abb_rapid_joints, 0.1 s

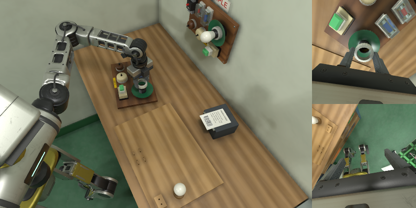R joints 149 45 -117 106 -48 97 -126, 352 -196 331, 0 0 -100, 0 -100 0, 110. L joints 66 109 -71 110 -84 84 146, 270 518 103, 0 0 -100, 59 81 0, 51. Torso joints 350. Base. Camera 499 -152 933, -13 55 -82, 98 22 -1
T_ROB_R: MoveAbsJ [148.7,44.6,-116.7,105.9,-47.6,97.1,-125.8], vmax, fine, tool0;
T_ROB_R: g_MoveTo 110.0;
T_ROB_L: MoveAbsJ [66.2,108.6,-71.2,110.0,-84.2,83.6,146.3], vmax, fine, tool0;
T_ROB_L: g_MoveTo 51.0;
Set_torso [349.6];
Set_base [0.0,0.0,0.0];

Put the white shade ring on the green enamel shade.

T_ROB_L: MoveAbsJ [65.6,108.5,-72.3,109.8,-84.5,82.0,147.3], vmax, fine, tool0;
T_ROB_L: g_MoveTo 46.2;
Set_base [-0.3,0.0,0.0];
